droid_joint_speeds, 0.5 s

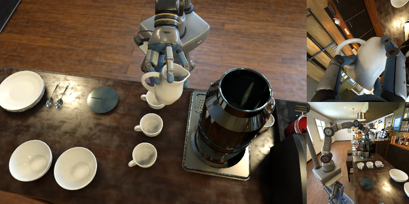R joints 40 11 72 0 37 -104, 441 -348 419, 67 -55 -50, 53 82 -21, 55, tips 0 -13 124, 69 0 123, 0 55 127, -72 0 123. Torso joints 382. Camera 729 -554 938, -42 25 -87, 57 82 -4

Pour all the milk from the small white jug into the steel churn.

[-0.25, -0.01, 0.01, -0.54, -0.15, 0.41, 0.68, 0.000, 0.000, 0.000, 0.000, 0.000, 0.000, 0.000, 0.000, 0.000, 0.000, 0.000, 0.000, 0.000]
